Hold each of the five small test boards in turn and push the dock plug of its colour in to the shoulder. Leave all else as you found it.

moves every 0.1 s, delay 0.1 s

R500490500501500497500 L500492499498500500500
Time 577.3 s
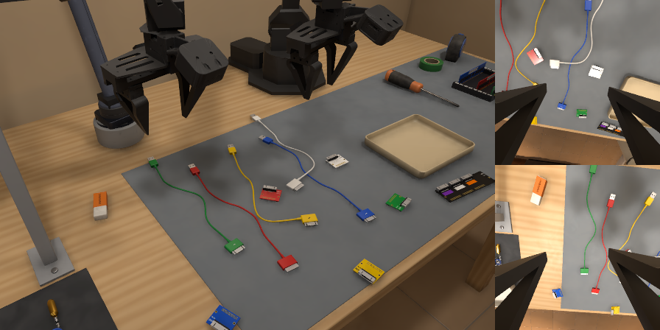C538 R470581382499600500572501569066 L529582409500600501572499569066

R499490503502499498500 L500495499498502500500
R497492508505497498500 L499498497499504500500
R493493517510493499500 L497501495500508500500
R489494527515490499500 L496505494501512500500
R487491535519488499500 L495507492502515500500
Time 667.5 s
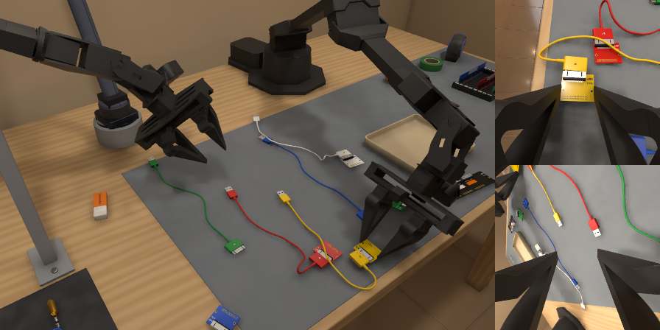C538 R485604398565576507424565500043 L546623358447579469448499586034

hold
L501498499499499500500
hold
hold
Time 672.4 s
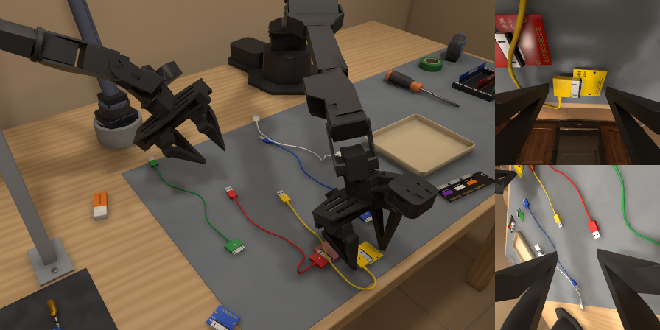C538 R485604397565576507424565499043 L545624354521594471584498554061

hold
L500498499499500500497
hold
L501498500500500500497
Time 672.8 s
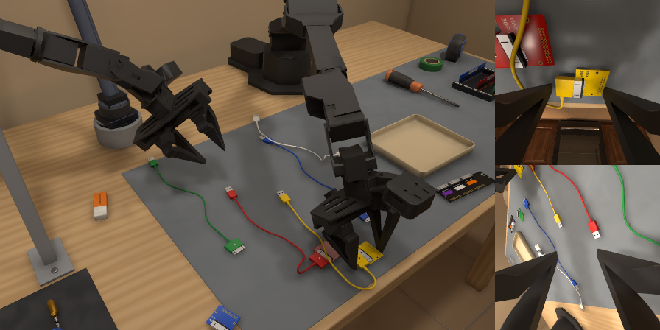C538 R485604397565576507424565499043 L545624354521593471584498554055

hold
L502498500500500500497
hold
L502498500500500499497
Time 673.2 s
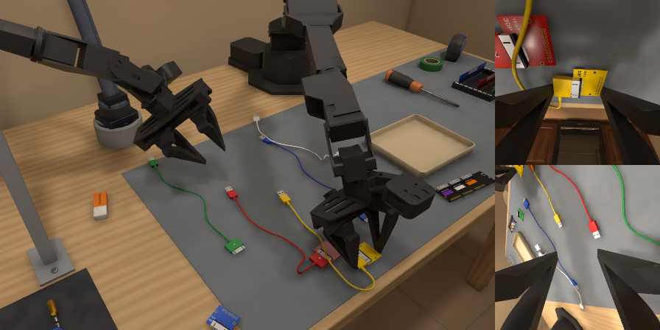C538 R485604397565576507424565499043 L544624353521593471584498554050

hold
L503498501500500499497
hold
L503498501500500500497
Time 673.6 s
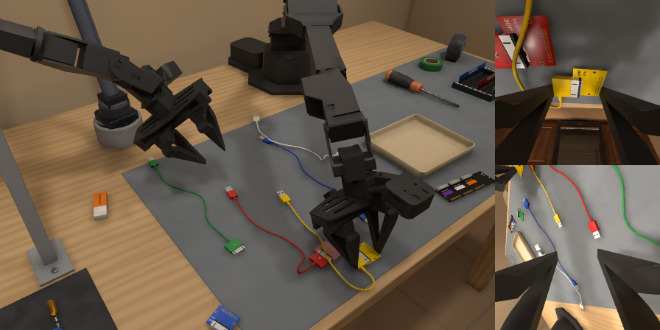C538 R485603397565576507424565499043 L544624353521593471584498554048

hold
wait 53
L503498501500500499512
hold
hold
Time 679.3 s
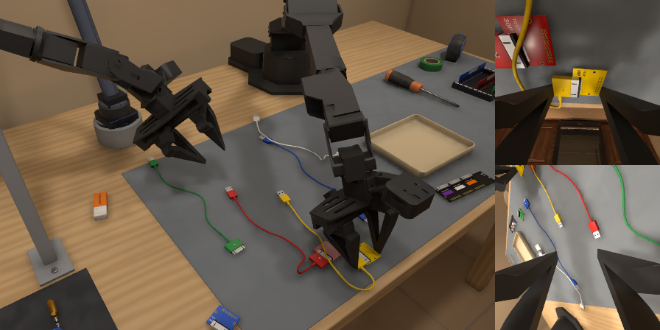C538 R485603397565576507424565499043 L545624354521593471584498554052

L500498500
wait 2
R498478499500498495500 L495474500497500500500
R492479497498495495500 L489452500494500499500
R482480494493490495500 L473438501494499499500
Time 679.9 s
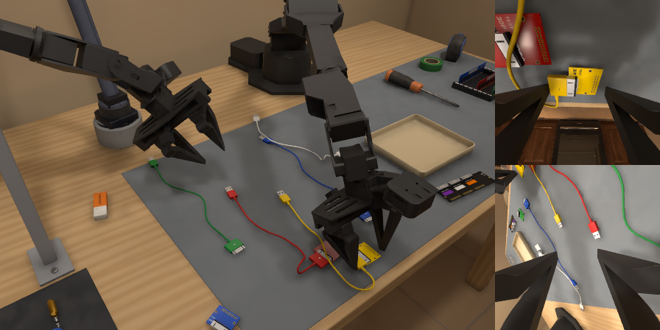C538 R485604397565576507424565498043 L545624354522593471584497554060

R475481492490485495500 L456428500493499499500
R469482491488482495500 L443428499492498500500
R466484491487481495500 L436437498491498500500
R465484491486481495500 L434459499493498500500
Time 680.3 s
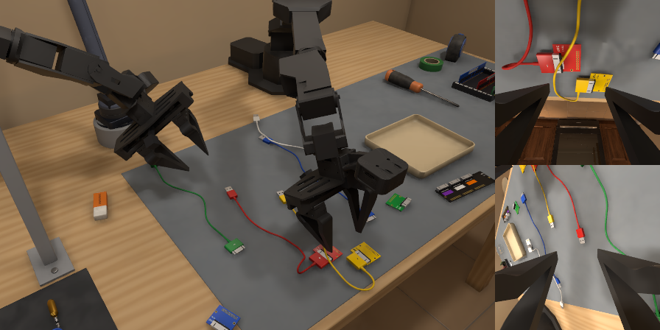C538 R477604394564576507426564479043 L533615356523593472583496556060

R464485491486481495496 L435479502496498499479
R464485491486481495500 L433489504496497499500
R465486490487481495500 L431497506496497499500
R468486490488482495500 L436507507497497499500
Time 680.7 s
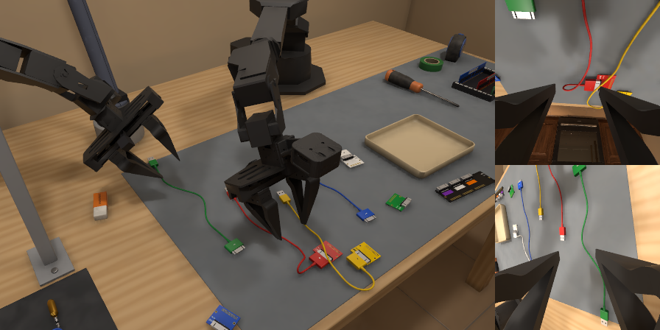C538 R465605390563577507433559454039 L513612357525592471580497559043

R473487491489485496500 L445513508498498498500
R479488494492488496500 L461512506
R486488497495492496500 L474509503498499499500
R492488499498495496500 L486502500
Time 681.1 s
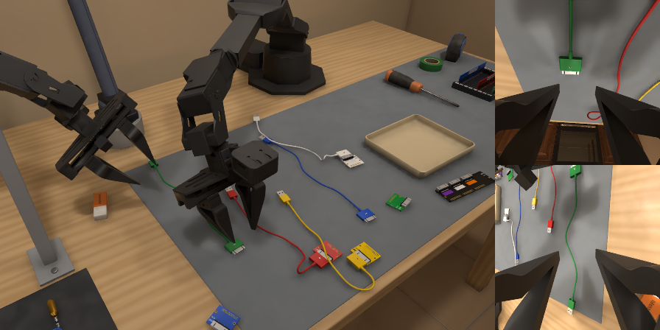C538 R457606387563578507442552437039 L497618360527592471579496561039

hold
hold
L498494497
L498492497
L498483495495500501500
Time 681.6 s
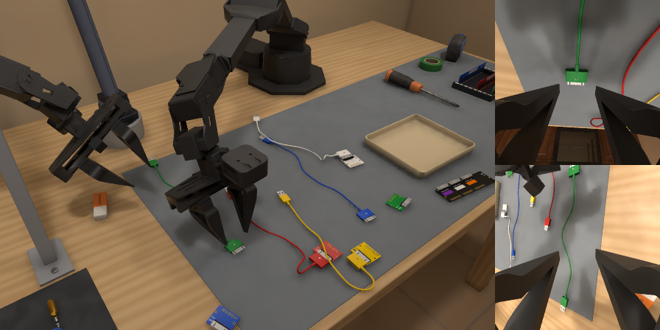C538 R455606386563578507444551435039 L495619361527592471578496562039

L498476494493500502500
L499489495495500501500
L500503497497501501500
L500505497498501500500
L500506497
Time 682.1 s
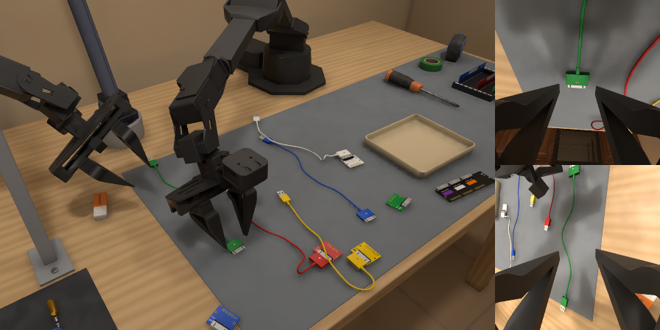C538 R455606386563578507444551435039 L495621361527592470578497562039

L501504498
L500502498
hold
hold
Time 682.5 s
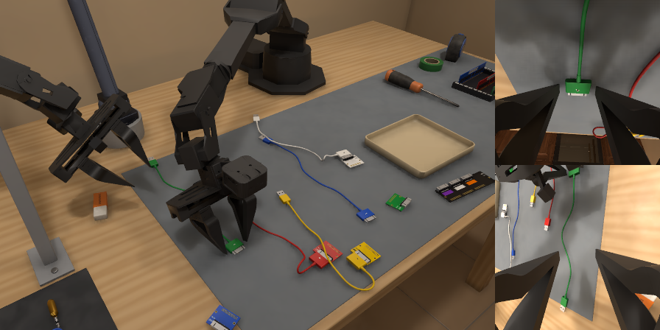C538 R455606386563578507444551434039 L495624360527591470579497561039

L500497498498500500462
hold
hold
hold
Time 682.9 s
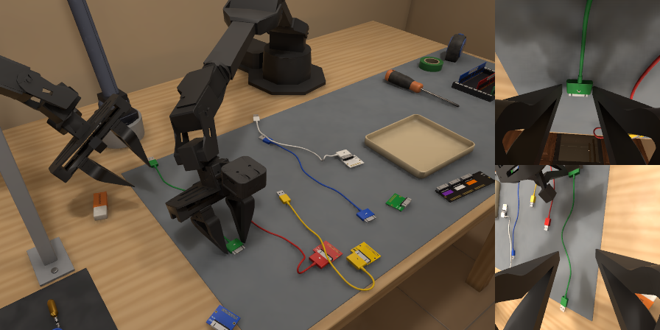C538 R455606386563578507444551434039 L495624360527591469579498561028

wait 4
L501473498496499501500
L500451498494498502500
L498430505494495503500
L496412512494491505500
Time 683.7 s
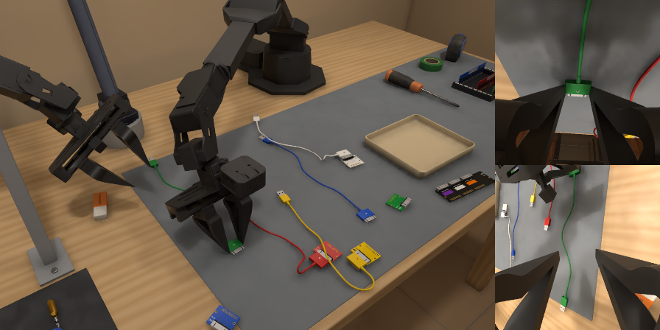C538 R455606386563578507444551434039 L495624360527591469579498561025

L494411522495486506500
L493422531496482506500
L494438537498479505500
L496451541499478504500
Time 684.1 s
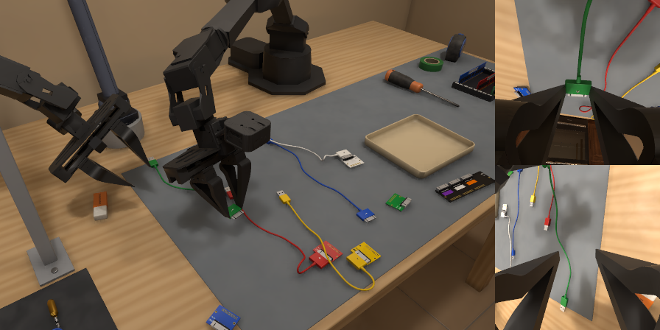C538 R455606386563578507444551434039 L494608367528592473570500572025

L498460542499478503500
L500466544498478503500
L502472545497478502500
L503478545497477501500
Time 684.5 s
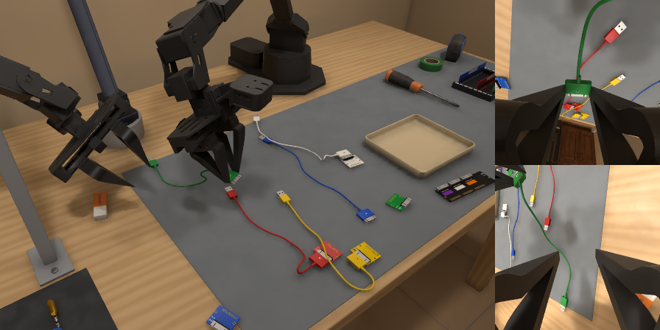C538 R455606386563578507444551434039 L494603379532593484550498587025

L503485545497477500500
L503491545497478499500
L505498544496479499500
L506506542496480498500
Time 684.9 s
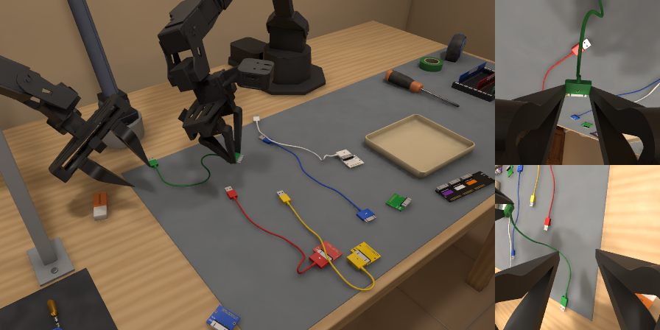C538 R455606386563578507444551434039 L495604394536593494526496597025

L506521537497483497500
L505534531498486496500
L503535522498490497500
L502531513498494498500
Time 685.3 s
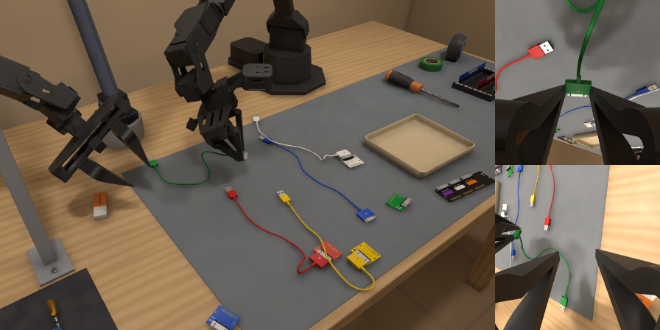C538 R455606386563578507444551434039 L497614406541591503505495600025

L502526507
L501519503
hold
hold
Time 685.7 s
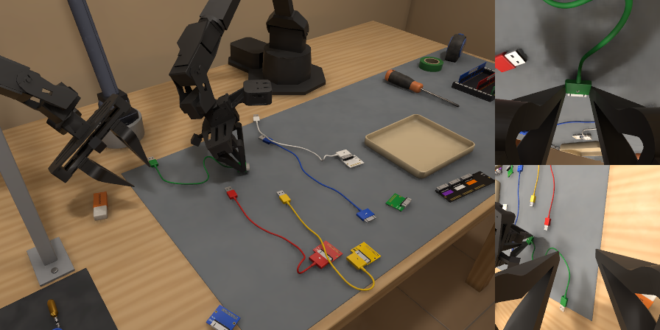C538 R455606386563578507444551434039 L498622410542591504499496600025

hold
hold
L499499500500500500514
hold
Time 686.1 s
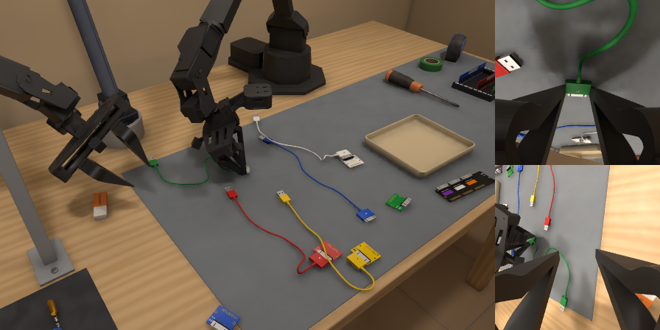C538 R455606386563578507444551434039 L498624410542591504499496600025

hold
hold
hold
hold
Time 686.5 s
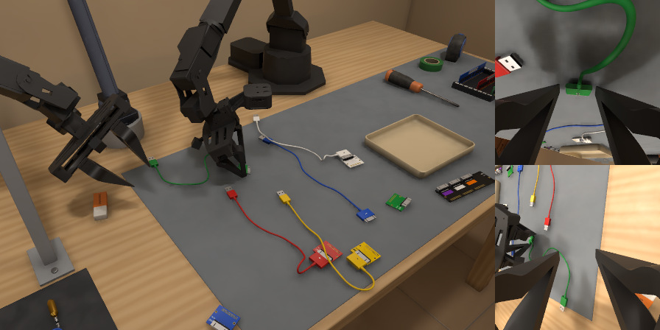C538 R455606386563578507444551434039 L498624410542591504499496600039

hold
hold
hold
hold
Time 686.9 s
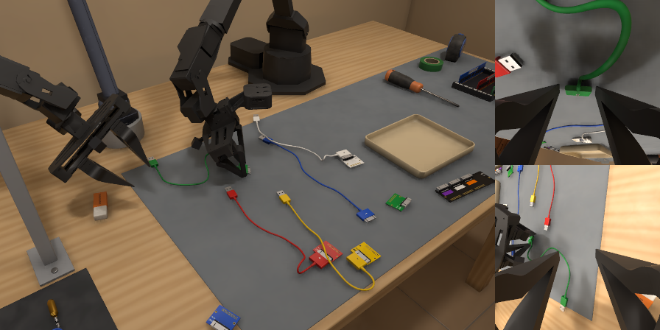C538 R455606386563578507444551434039 L498624410542591504499496600039

hold
hold
R502486503501499497500 L499497500499500500526
R506489504500498498500 L497483498497500501500
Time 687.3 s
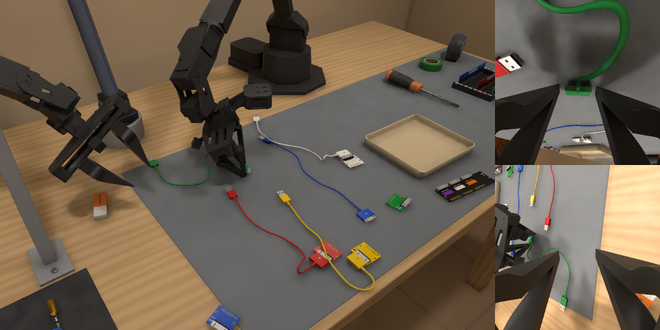C538 R455606386563578507444551434039 L498624410542591504499496600039

R512492507498496500500 L497468496496499502500
R522493511495492501500 L507458499496496503500
R530498515492489503500 L520450501495493503500
R536500517491487504500 L534452502494490504500
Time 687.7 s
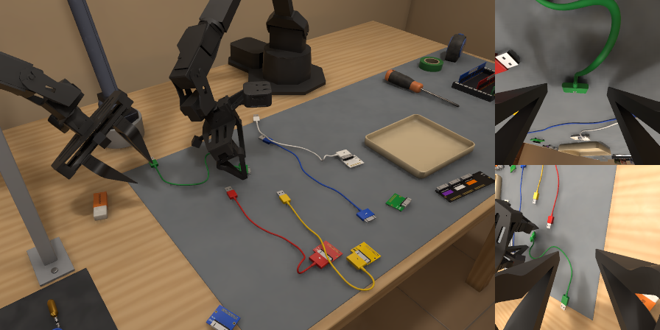C538 R457605388562578507447548430039 L499622411543590505498495600065

R539501519490485505500 L544461504495489504500
R541502521489484505500 L549470505496488504500
R541503522489483506500 L551476505495488504500
R542504523489482506500 L553480504495488503500
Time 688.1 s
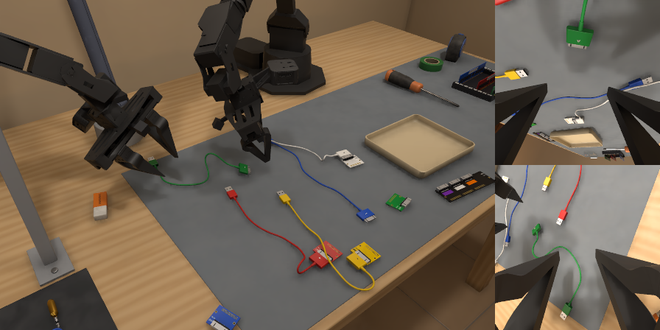C538 R466606392557582508456538418039 L508614412540591508489497599065

R543506524489482506500 L554483504495488503500
R543506526489481506500 L554487505495488503500
R542507528489481506500 L554491505495488503500
R542507528488480506500 L553498506496488502500
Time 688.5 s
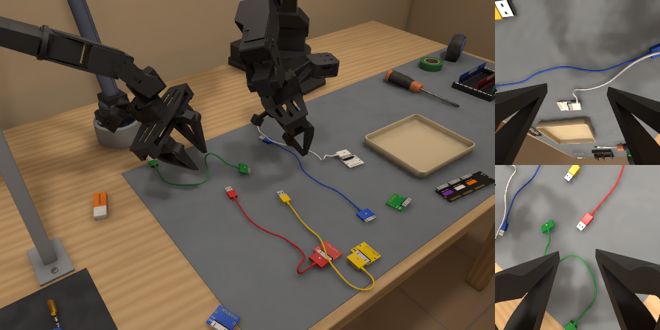C538 R479610400548587507475521406039 L526612415536592513475496597065

R541507528489481506500 L552505506498488502500
R537507525490482505500 L548507506498490502500
R532507522492485504500 L542508505498491502500
R524506517494489502500 L531509503499494501500
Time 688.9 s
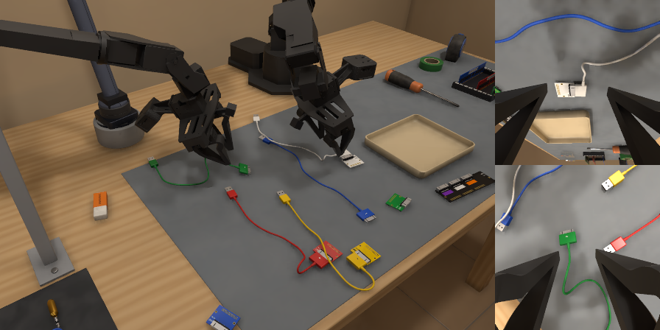C538 R492614408540592504495507400039 L541615417532593517463496593065

R516505512496493501500 L521509502499495500500
R510501508 L512506501
R506496506
hold
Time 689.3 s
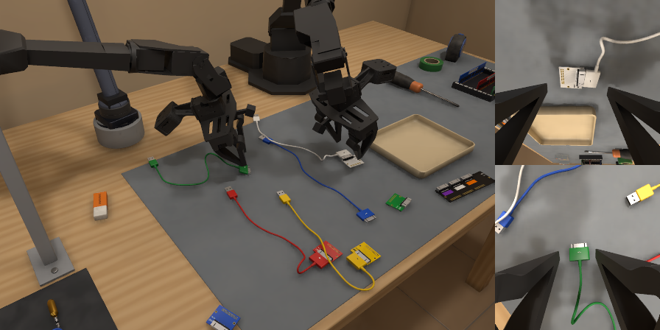C538 R497618411536593502504501400039 L549618418530594518458497591065

L502500500
hold
L501502501500500500500
L501505501
L501509501
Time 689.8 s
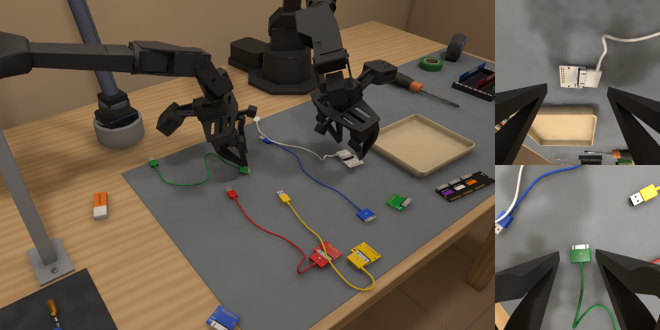C538 R497619412536593502504501400039 L550618418530594518457497590065

L502511501
L502512501
L502511501
L501509501
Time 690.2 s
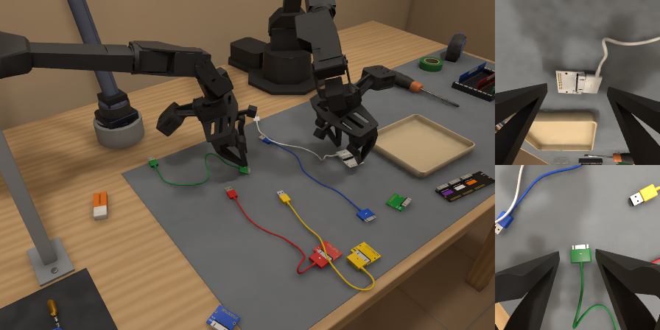C538 R497618412536593502504501400039 L550621418530594518458496591065

L501506500
hold
hold
hold
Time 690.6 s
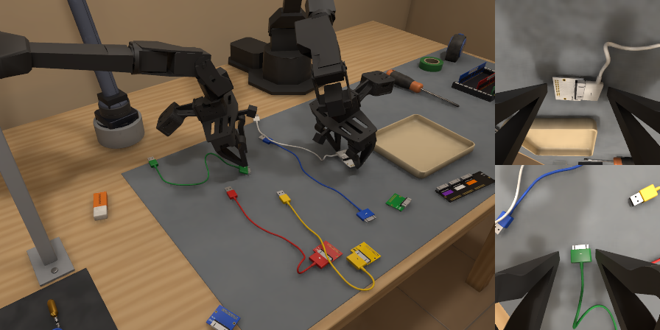C538 R497618412536593502504501400039 L550623418530594518458496590065

hold
L501500500500500500497
hold
L501500500500500500497
hold
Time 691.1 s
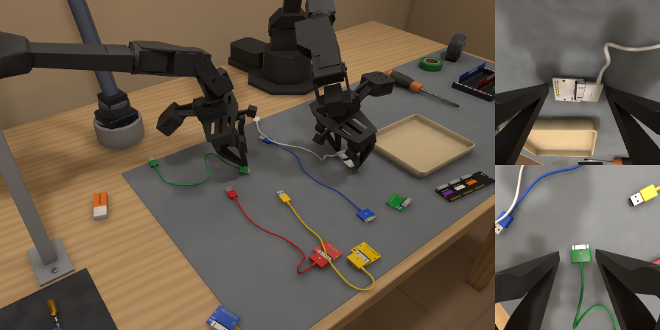C538 R497618412536593502504501400039 L550624418530594518458496590062

L501499500500500500497
hold
L501499499500500500497
hold
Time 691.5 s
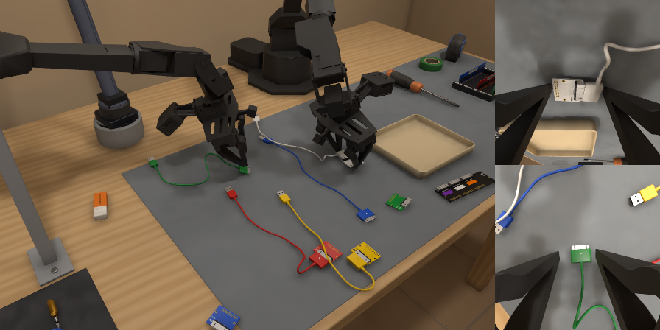C538 R497618412536593502504501400039 L550624418530594518458496590056

L501499499500500500497
hold
L501499499500500500497
hold
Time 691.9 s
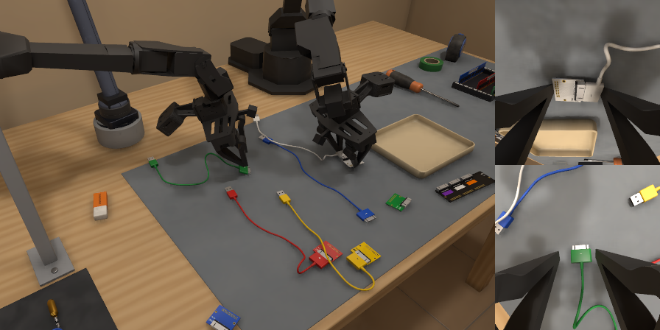C538 R497618412536593502504501400039 L550624418530594518458496590050

L501499499500500500497
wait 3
L501499500500500500497
hold
hold
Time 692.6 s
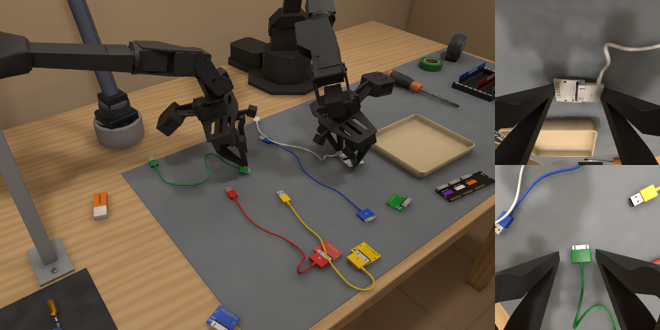C538 R497618412536593502504501400039 L550624418530594518458496590048

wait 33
L501499500499500500515
hold
hold
hold
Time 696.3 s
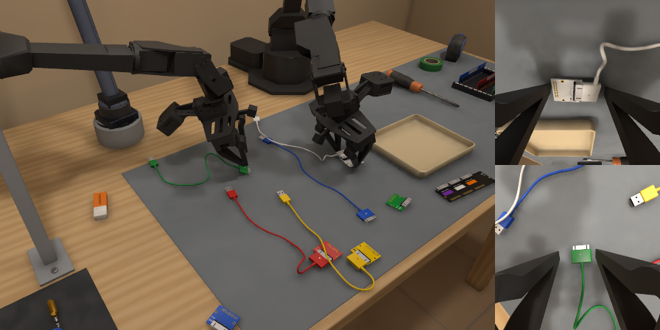C538 R497618412536593502504501400039 L549624419530594519457495590060

L503499497
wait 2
L501482493497502499500
L499467488495504499500
L501456481494511498500
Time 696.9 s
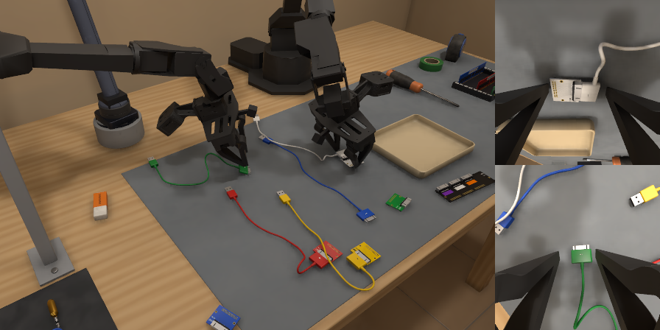C538 R497618412536593502504501400039 L549624419530593519458495591062

L503450475493517497500
L506454471492522496500
L508461469493524495500
L510468469493524495500
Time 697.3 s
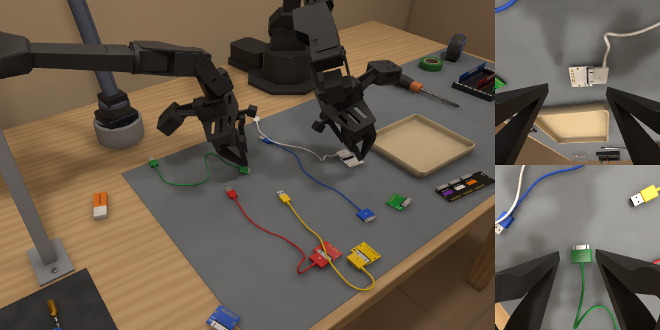C538 R497618412536593502504501400039 L550615414534593513474496597063

L511473468493524495486
L513478470494524496500
L515483471495524496500
L516489472496524496500
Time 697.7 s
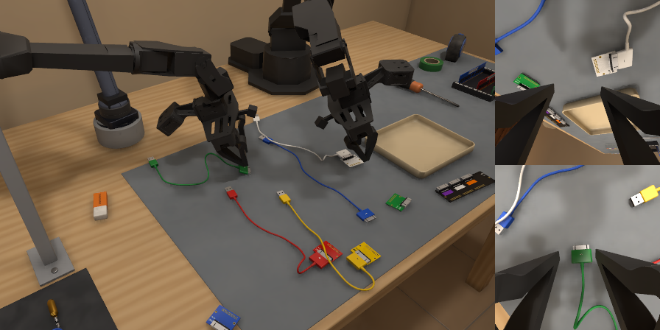C538 R497618412536593502504501400039 L553612407540592501501498600049

L516494473497524496500
L516498473497524496500
L516500474497524496500
L517500473497524496500
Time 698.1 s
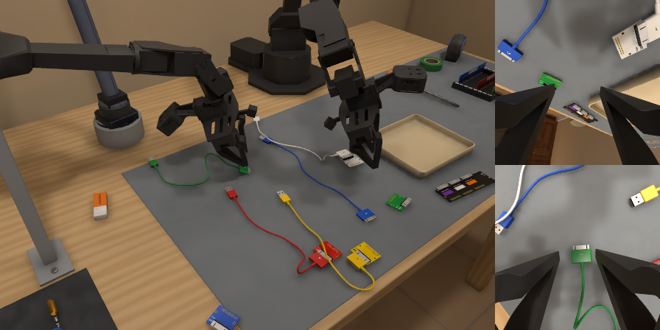C538 R497618412536593502504501400039 L557612400541590490527499596049

L516500472497524496500
L516501471497524496500
L515502472496523497500
L514502474496521497500
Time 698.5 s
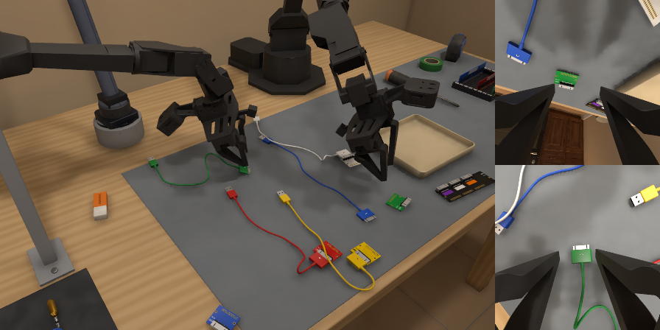C538 R497618412536593502504501400039 L561614393540589478552498586049

L513503478496518498500
L510506484497514498500
L508508491499509498500
L505506495499505499500
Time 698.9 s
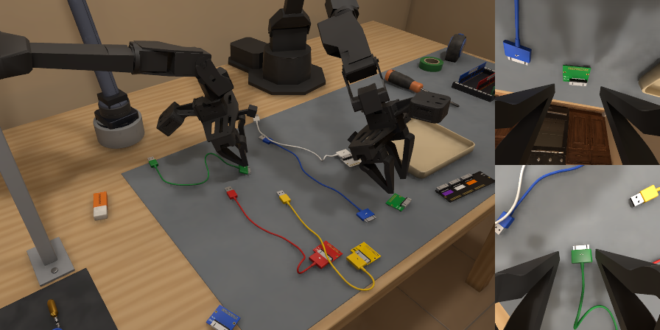C538 R497618412536593502504501400039 L565617387537588469567498574049

hold
hold
hold
L501501499
L500504499
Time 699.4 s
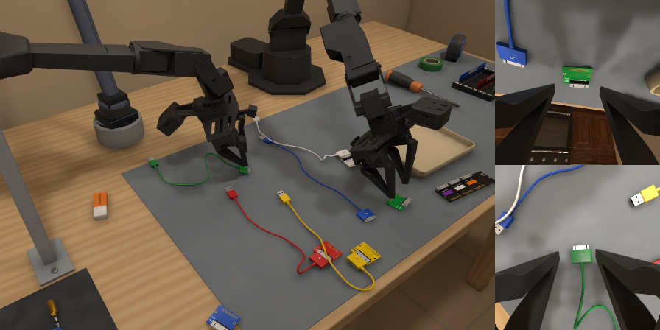C538 R497618412536593502504500400039 L565618387536587468569498572049

L499508499
L499511499
L499511499
L499510499
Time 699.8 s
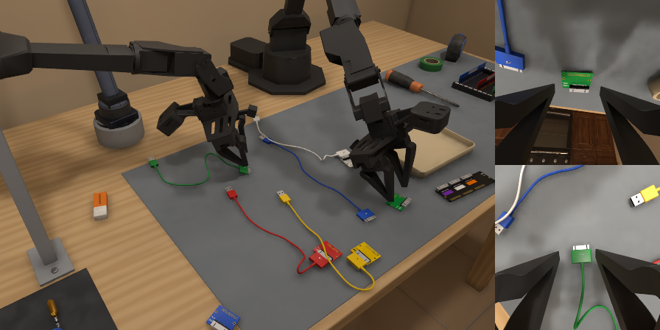C538 R497618412536593502504500400039 L565621387536588468569498572049

L499507499
L499504498
L499502498
hold
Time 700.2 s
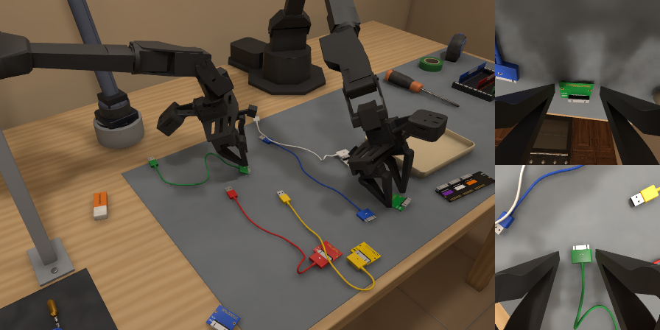C538 R497619412536593502504500400039 L565624387536588468569498572049

hold
L499500499499501500460
L499500499499501500460
L499500499499500500460
L500500499500500500461
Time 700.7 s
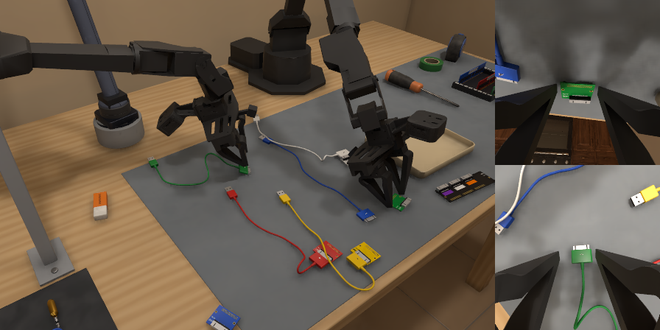C538 R497619412536593502504500400039 L565624387536587468569498572044

hold
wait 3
R503492501500499500500 L500480499498501500500
R503493501500500501500 L499461499496503499500
R504496499499500503500 L497447502495509499500
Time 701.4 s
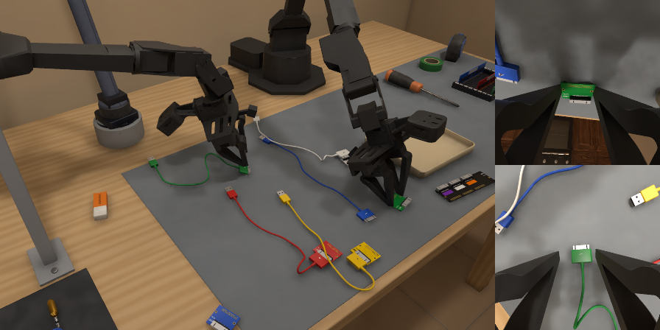C538 R497619412535594502505500400039 L565624387536588468570498571034

R504498497499500503500 L495436504494514499500
R504500496499500503500 L492437505493519499500
R504502496500500502500 L490446506493521499500
R502505497500500501500 L488454505493522499500
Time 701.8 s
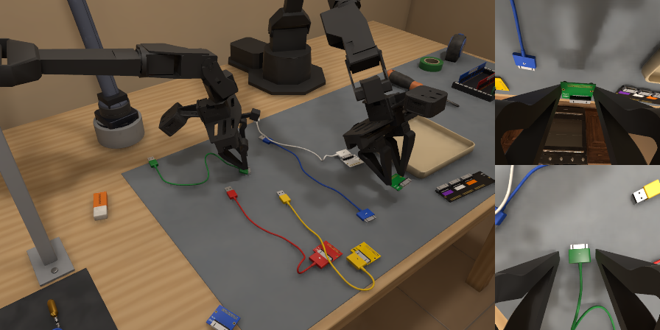C538 R497621411531595500505498400039 L563613389530587462581497559034

R501506498500500500500 L487460505493522499500
R501504499 L487464506494521500500
L487467506494521500500
R501500499 L487469506494521500500
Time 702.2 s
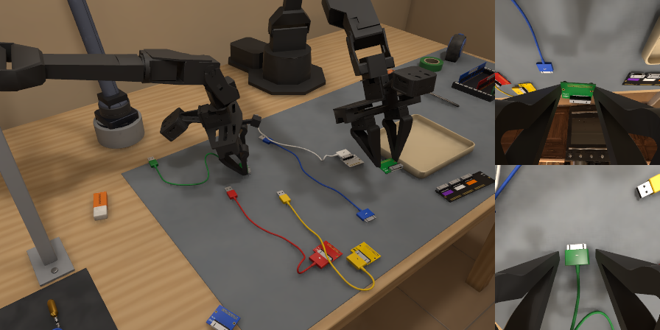C538 R497623410529596500505498400039 L558607391520587455593498537034

L487470507494521499500
R502497499 L487472507494521500500
L487474508495521500500
L486476509495521500500
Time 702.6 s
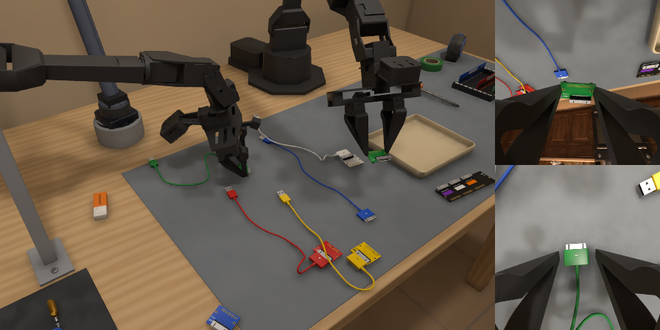C538 R497624410529596500505498400039 L554604394507587451599498512034

L486478509496521500500
L485479508495521500500
L484479508495522500500
L484480509495522500500
